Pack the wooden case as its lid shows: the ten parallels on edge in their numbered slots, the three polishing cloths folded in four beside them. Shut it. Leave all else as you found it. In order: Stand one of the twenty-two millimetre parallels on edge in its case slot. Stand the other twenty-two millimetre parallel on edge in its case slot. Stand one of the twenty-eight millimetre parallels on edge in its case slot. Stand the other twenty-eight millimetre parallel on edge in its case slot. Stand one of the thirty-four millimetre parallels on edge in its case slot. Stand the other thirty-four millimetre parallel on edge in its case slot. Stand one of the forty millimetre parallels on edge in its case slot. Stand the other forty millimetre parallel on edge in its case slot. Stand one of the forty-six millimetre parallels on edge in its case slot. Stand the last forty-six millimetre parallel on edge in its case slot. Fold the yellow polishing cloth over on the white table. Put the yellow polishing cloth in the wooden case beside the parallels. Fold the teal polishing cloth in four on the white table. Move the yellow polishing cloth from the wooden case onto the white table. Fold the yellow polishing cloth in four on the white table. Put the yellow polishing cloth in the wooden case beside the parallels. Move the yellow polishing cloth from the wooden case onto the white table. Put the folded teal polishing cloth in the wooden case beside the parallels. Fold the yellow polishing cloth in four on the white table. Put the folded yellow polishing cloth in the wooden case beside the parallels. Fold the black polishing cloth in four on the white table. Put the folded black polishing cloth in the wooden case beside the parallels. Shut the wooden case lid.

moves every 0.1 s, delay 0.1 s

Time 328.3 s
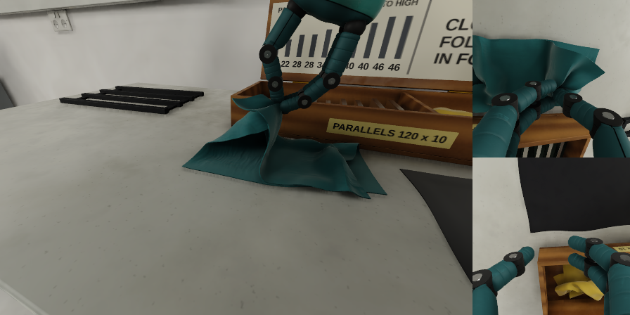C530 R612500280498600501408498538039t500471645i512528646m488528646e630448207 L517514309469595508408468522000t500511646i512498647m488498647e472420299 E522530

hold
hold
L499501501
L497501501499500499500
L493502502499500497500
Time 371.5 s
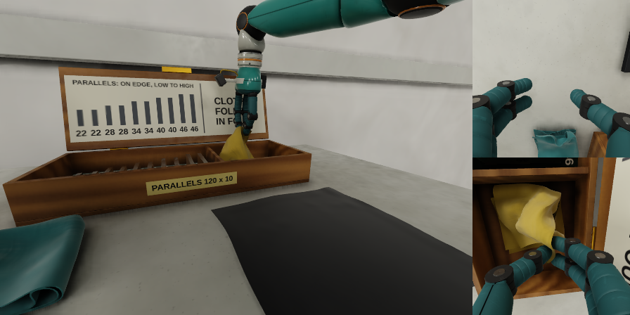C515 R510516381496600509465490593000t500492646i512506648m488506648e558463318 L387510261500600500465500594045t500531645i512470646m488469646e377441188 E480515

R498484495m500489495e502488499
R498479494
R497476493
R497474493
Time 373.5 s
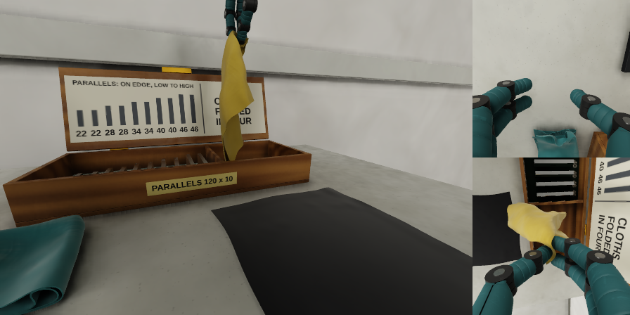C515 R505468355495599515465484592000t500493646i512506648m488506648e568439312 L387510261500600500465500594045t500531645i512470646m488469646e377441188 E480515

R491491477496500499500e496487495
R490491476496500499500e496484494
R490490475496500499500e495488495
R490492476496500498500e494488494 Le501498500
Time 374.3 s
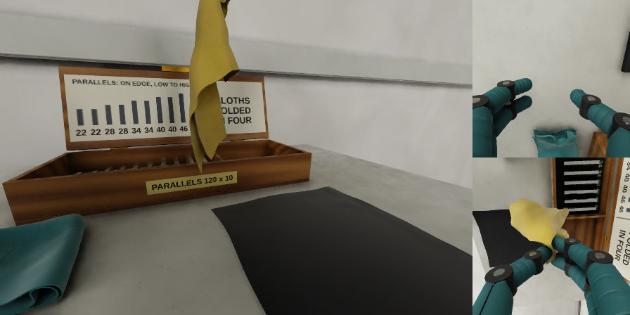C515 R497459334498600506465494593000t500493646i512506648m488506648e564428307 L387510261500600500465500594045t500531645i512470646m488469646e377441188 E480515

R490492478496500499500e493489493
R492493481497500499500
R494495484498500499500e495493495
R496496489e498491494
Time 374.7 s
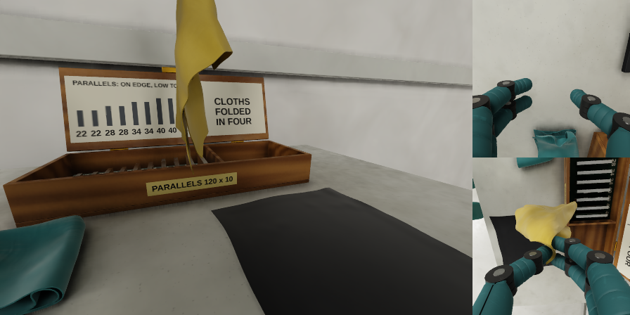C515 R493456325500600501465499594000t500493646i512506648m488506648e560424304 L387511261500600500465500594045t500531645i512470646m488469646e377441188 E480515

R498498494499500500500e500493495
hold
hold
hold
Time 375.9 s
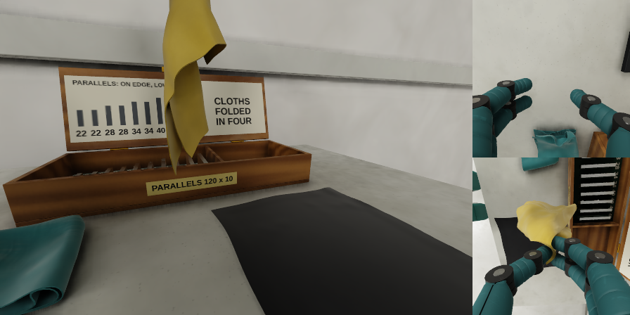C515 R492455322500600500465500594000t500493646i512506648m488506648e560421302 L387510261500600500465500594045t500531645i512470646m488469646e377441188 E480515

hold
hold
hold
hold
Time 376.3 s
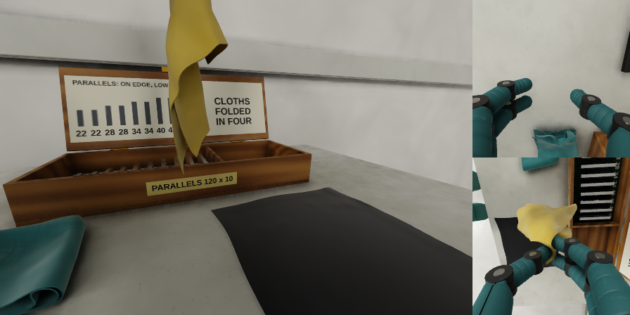C515 R492455322500600500465500594000t500493646i512506648m488506648e560421302 L387510261500600500465500594045t500531645i512470646m488469646e377441188 E480515

hold
hold
hold
hold
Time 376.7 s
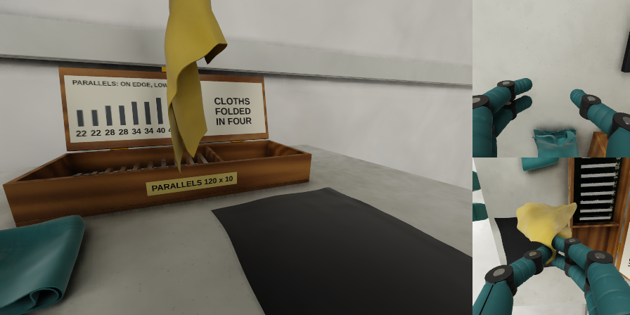C515 R492455322500600500465500594000t500493646i512506648m488506648e560421302 L387510261500600500465500594045t500531645i512470646m488469646e377441188 E480515

hold
hold
hold
hold
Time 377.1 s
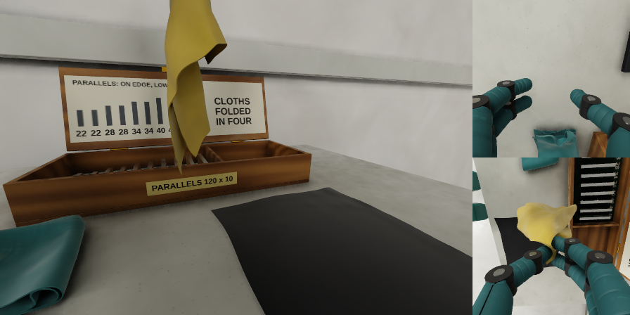C515 R492455322500600500465500594000t500493646i512506648m488506648e560421302 L387510261500600500465500594045t500531645i512470646m488469646e377441188 E480515

hold
hold
hold
R499500499
R498500498
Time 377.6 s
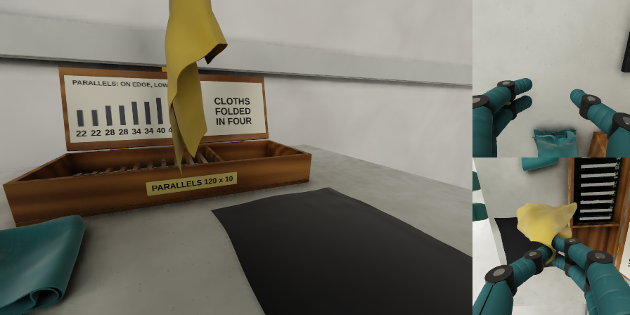C515 R492455322500600500465500594000t500493646i512506648m488506648e560421302 L387510261500600500465500594045t500531645i512470646m488469646e377441188 E480515

R496500496
R493501493
R489501490
R486501487
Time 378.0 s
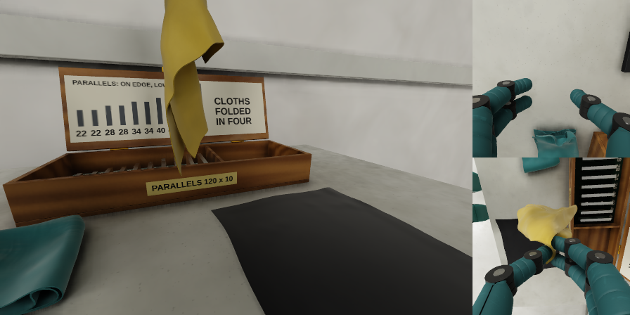C515 R490456321500600500465500594000t500493646i512506648m488506648e559421302 L387510261500600500465500594045t500531645i512470646m488469646e377441188 E480515

R485501486
R485501486
R485502485
R485502485
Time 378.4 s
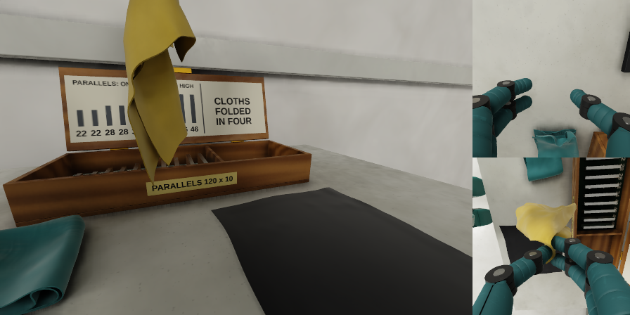C515 R484456315500600500465500594000t500493646i512506648m488506648e554420301 L387510261500600500465500594045t500531645i512470646m488469646e377441188 E480515

R484501485
R484501485
R485502485e487495494
R485502485
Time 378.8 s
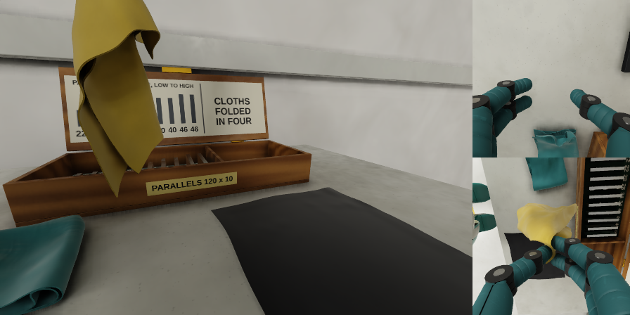C515 R477457308500600500465500594000t500493646i512506648m488506648e548419299 L387510261500600500465500594045t500531645i512470646m488469646e377441188 E480515

R485501485
R485501485
R485501486
R486501487
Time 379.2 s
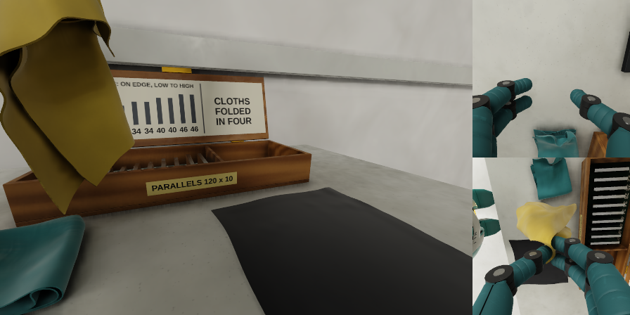C515 R471457301500600500465500594000t500493646i512506648m488506648e542418297 L387510261500600500465500594045t500531645i512470646m488469646e377441188 E480515

R489501489
R492501492
R495501496
R497500498
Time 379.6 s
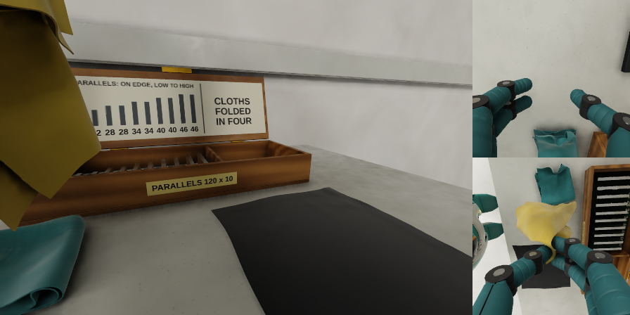C515 R466458296500600500465500594000t500493646i512506648m488506648e538418295 L387510261500600500465500594045t500531645i512470646m488469646e377441188 E480515

hold
hold
hold
hold
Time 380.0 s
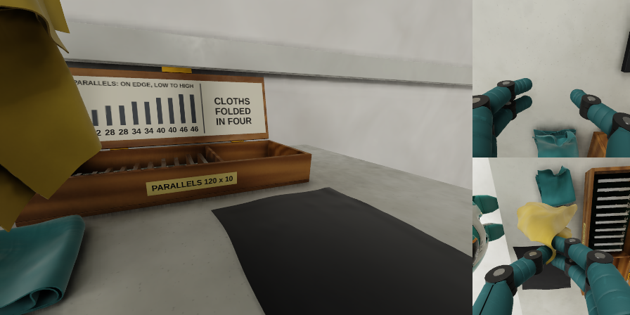C515 R465458296499600500465500594000t500493646i512506648m488506648e537418295 L387510261500600500465500594045t500531645i512470646m488469646e377441188 E480515

B500503500
B500506500
R499500500500500499500 B500510500
B500514500
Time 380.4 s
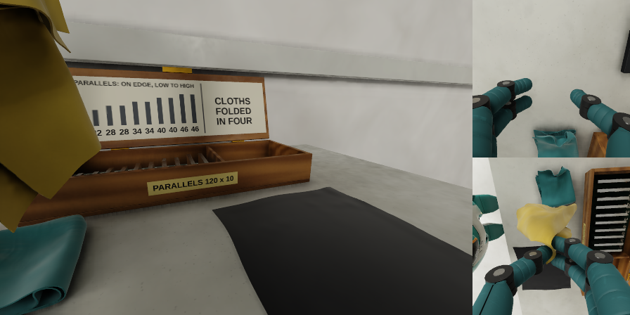C515 R464458296499600500465500594000t500493646i512506648m488506648e536418294 L387510261500600500465500594045t500531645i512470646m488469646e377441188 E480515

B499518500
B499521500
R499500499 B499524500
B499527500
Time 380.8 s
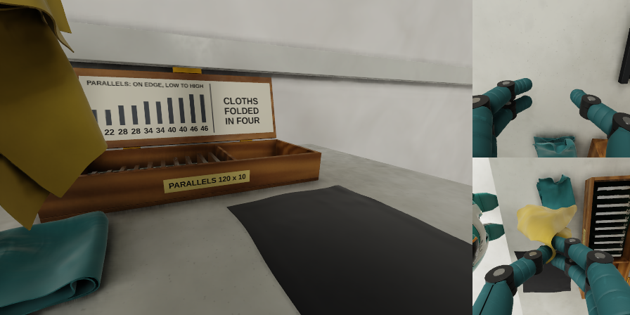C515 R458458299500600500465500594000t500493646i512506648m488506648e530418297 L380511264500600500465500594045t500531645i512470646m488469646e370442191 E480515

B499530500
B499532500
B499534500
B499535500
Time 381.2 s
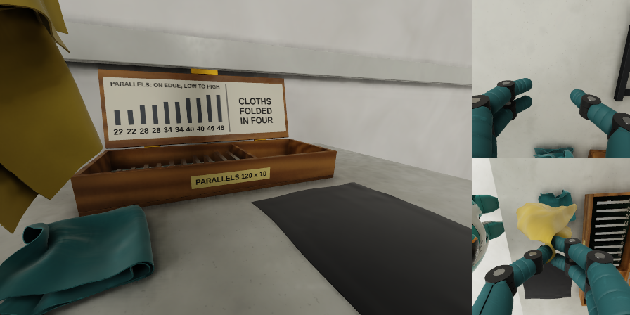C516 R458458298500600500467500594000t500493646i512506648m488506648e529418295 L379511265500600500467500594045t500531645i512470646m488469646e368441192 E480515

B499536500
B499538500
B499538500
B499538500
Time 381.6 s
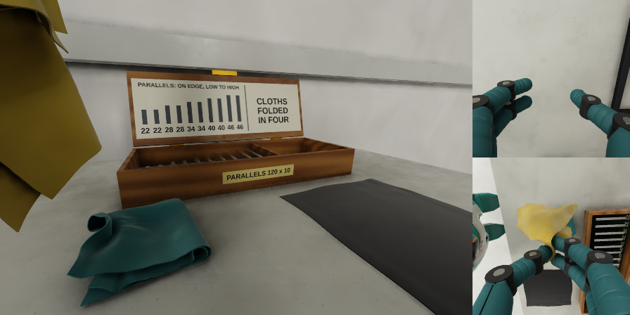C515 R460458294500600500464500593000t500493646i512506648m488506648e532418293 L383510259500600500464500593045t500531645i512470646m488469646e373441186 E480515

B499538500
B499537500
B499535500
B499534500
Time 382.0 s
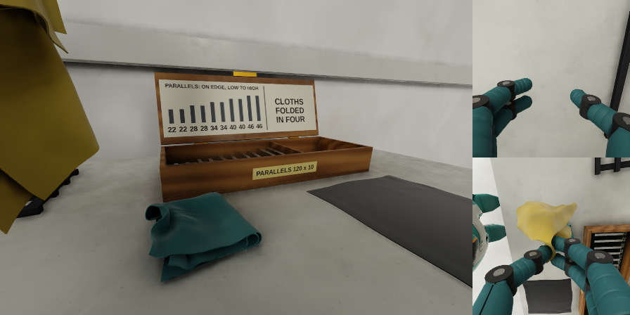C515 R464460299500600500466500594000t500493646i512506648m488506648e536420297 L386513265500600500466500594045t500531645i512470646m488469646e375443192 E480515

B499532500
B499530500
B499527500
B499524500
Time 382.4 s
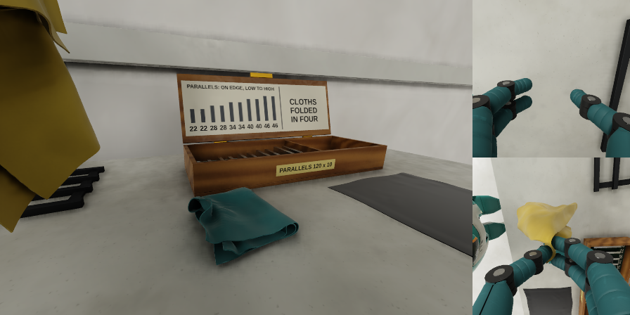C515 R461457294500600500465500594000t500493646i512506648m488506648e533417293 L383510260500600500465500594045t500531645i512470646m488469646e373440187 E480515

B499521500
B500518500
B500515500
B500511500
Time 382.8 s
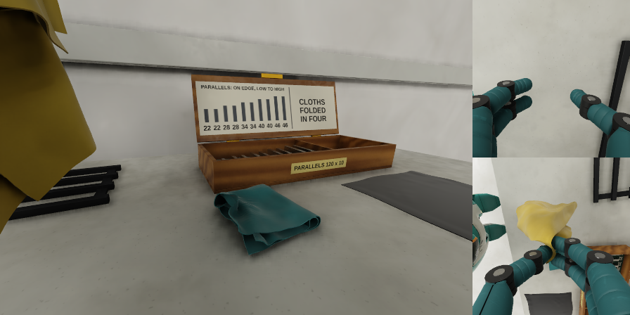C516 R460457296500600500463500593000t500493646i512506648m488506648e532416296 L383509260500600500463500593045t500531645i512470646m488469646e375440187 E480515

B500507500
hold
hold
hold
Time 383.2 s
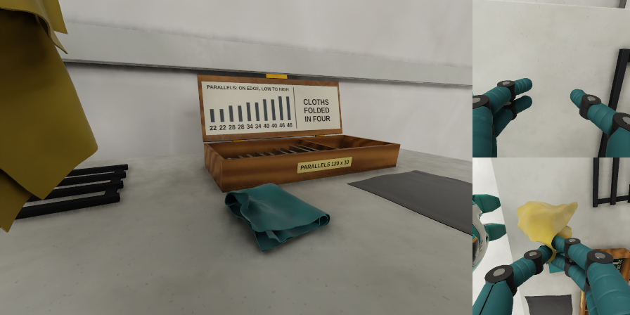C515 R459458296500600500466500594000t500493646i512506648m488506648e531418294 L381511263500600500466500594045t500531645i512470646m488469646e370441190 E480515

hold
hold
hold
E509496
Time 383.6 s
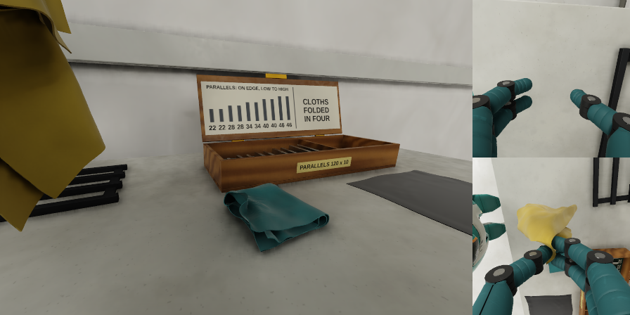C515 R459458296500600500466500594000t500493646i512506648m488506648e531418294 L381511263500600500466500594045t500531645i512470646m488469646e370441190 E480515

E533485
E565470
E592457
E603452
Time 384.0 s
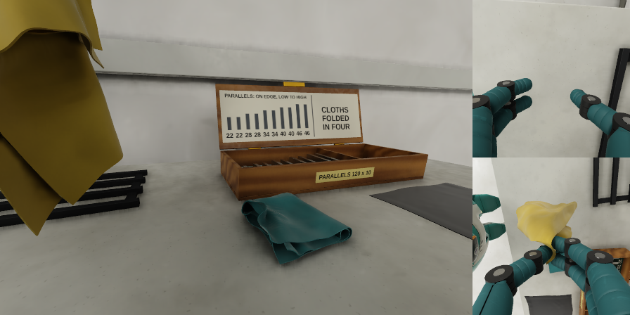C513 R465459299500600500473500596000t500493646i512506648m488506648e536419291 L384512271500600500473500596045t500531645i512470646m488469646e368442200 E487512

E592457
E563470
hold
hold
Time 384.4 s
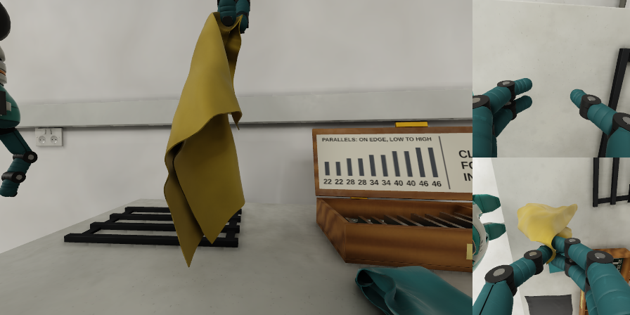C502 R504464309500600500513500599000t500493646i512506648m488506648e567424274 L419517315500600500513500599045t500531645i512470646m488469646e376447255 E509501

hold
hold
hold
hold
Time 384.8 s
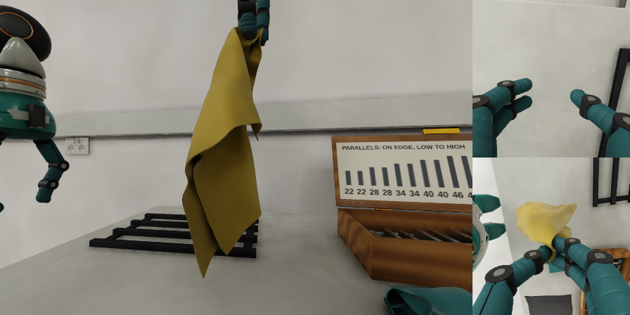C500 R503465308500600500521500598000t500493646i512506648m488506648e563425268 L419517321500600500521500598045t500531645i512470646m488469646e371448265 E512500

hold
hold
hold
hold
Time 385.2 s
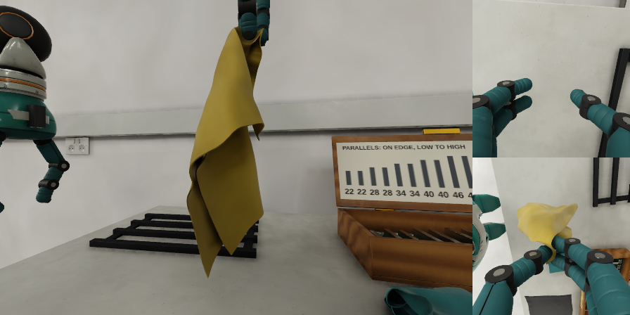C500 R503465308500600500521500598000t500493646i512506648m488506648e563425268 L419517321500600500521500598045t500531645i512470646m488469646e371448265 E512500

hold
R499500500
R497501500
R493502499
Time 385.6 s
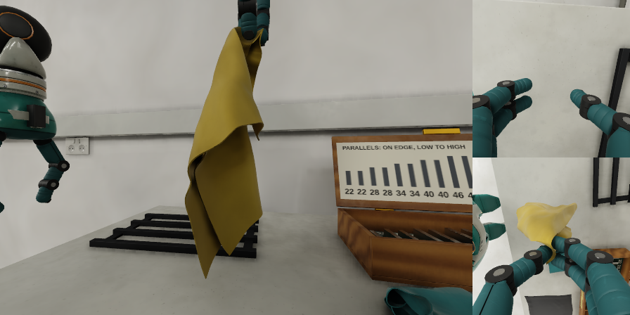C500 R503465308500600500521500598000t500493646i512506648m488506648e563425268 L419517321500600500521500598045t500531645i512470646m488469646e371448265 E512500

R489503498
R483505497
R480506497
R478506497
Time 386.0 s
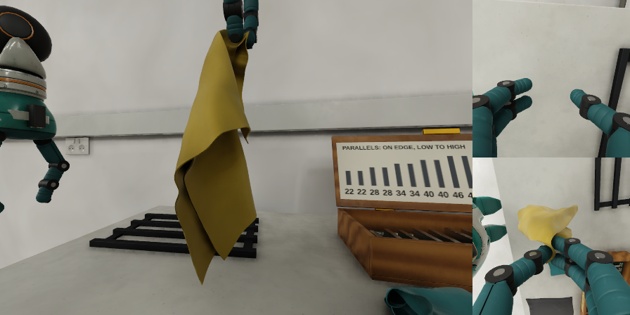C500 R498466307500600500521500598000t500493646i512506648m488506648e559425269 L419517321500600500521500598045t500531645i512470646m488469646e371448265 E512500

R477506496
R476507496
R476507497
R477507497
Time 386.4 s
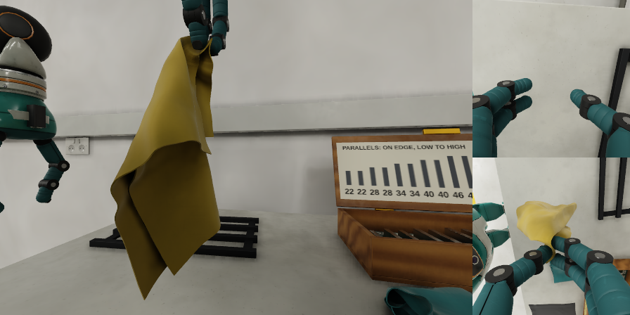C500 R488469306500600500521500598000t500493646i512506648m488506648e551426270 L419517321500600500521500598045t500531645i512470646m488469646e371448265 E512500

R478507496e480500499
R479507496
R481508497
R487512498
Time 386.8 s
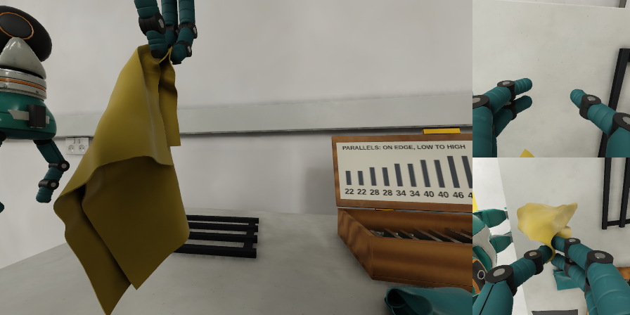C500 R478472304500600500521500598000t500493646i512506648m488506648e542427270 L419517321500600500521500598045t500531645i512470646m488469646e371448265 E512500

R494515498
R501518498
R506519498
R509519497
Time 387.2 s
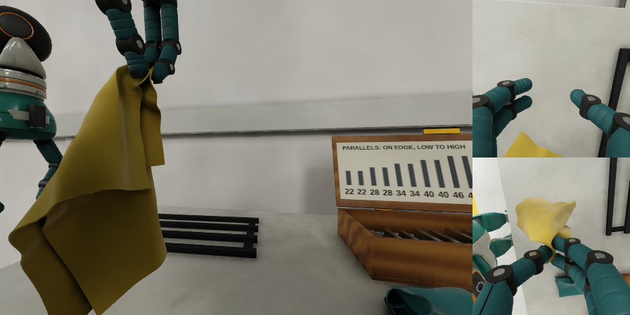C500 R475479303500600500521500598000t500493646i512506648m488506648e541430271 L419517321500600500521500598045t500531645i512470646m488469646e371448265 E512500

R512520497
R514521497e517502503
R516521497
R516520497
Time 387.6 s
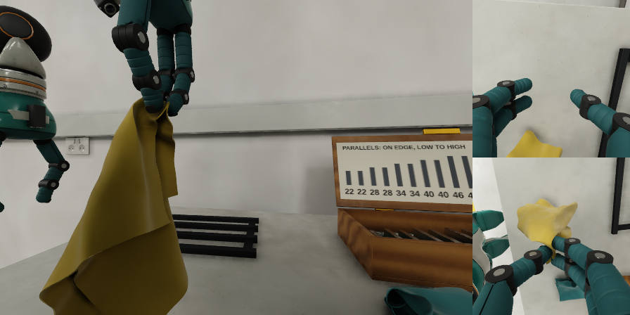C500 R480488302500600500521500598000t500493646i512506648m488506648e548432273 L419517321500600500521500598045t500531645i512470646m488469646e371448265 E512500

R516520497
R516520497
R516519497
R516520497
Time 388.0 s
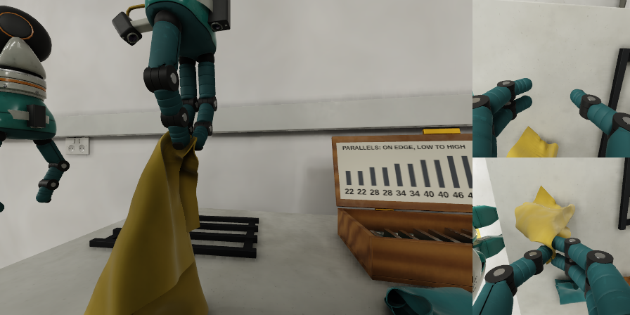C500 R487497301500600500521500598000t500493646i512506648m488506648e556434275 L419517321500600500521500598045t500531645i512470646m488469646e371448265 E512500

R516520496
R517520496
R517520497
R517521497e515505500
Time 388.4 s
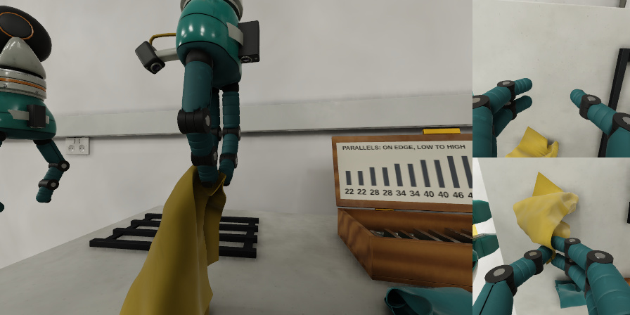C500 R494506299500600500521500598000t500493646i512506648m488506648e564437276 L419517321500600500521500598045t500531645i512470646m488469646e371448265 E512500

R516520497
R516521497
R516520497
R517520496
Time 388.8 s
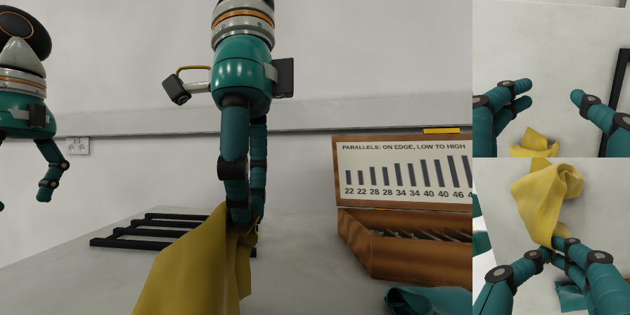C500 R501515298500600500521500598000t500493646i512506648m488506648e571440276 L419517321500600500521500598045t500531645i512470646m488469646e371448265 E512500

R517521496
R516521497
R517521497
R516520497
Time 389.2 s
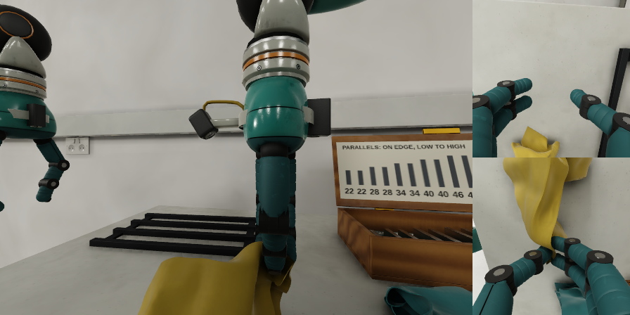C500 R509524296500600500521500598000t500493646i512506648m488506648e577444276 L419517321500600500521500598045t500531645i512470646m488469646e371448265 E512500

R516520497e512506498
R516520496
R516519496
R515517497
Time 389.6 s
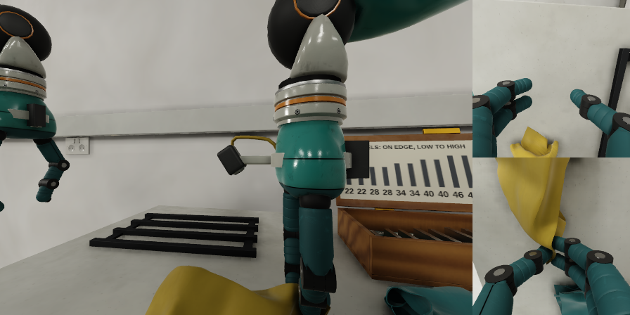C500 R516533294500600500521500598000t500493646i512506648m488506648e582448275 L419517321500600500521500598045t500531645i512470646m488469646e371448265 E512500

R513515498
R510511498
R508508498
R505505499
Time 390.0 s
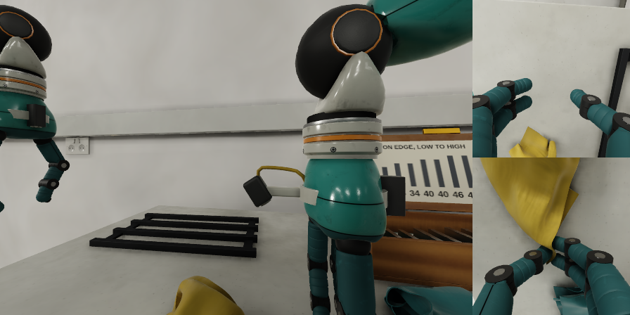C500 R522539293500600500521500598000t500493646i512506648m488506648e587451275 L419517321500600500521500598045t500531645i512470646m488469646e371448265 E512500

hold
hold
hold
E503509
R500500500 E513533
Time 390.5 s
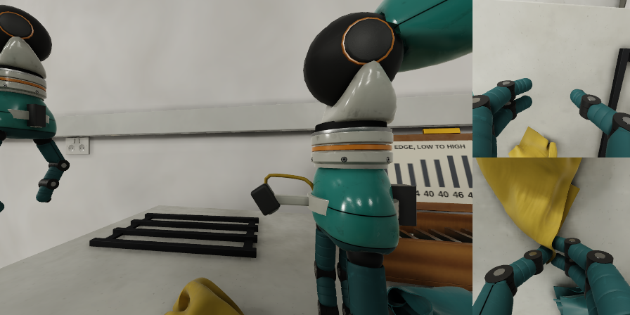C500 R523541293500600500521500598000t500493646i512506648m488506648e588452274 L419517321500600500521500598045t500531645i512470646m488469646e371448265 E512500

E526565
E537592
E542603
E537592
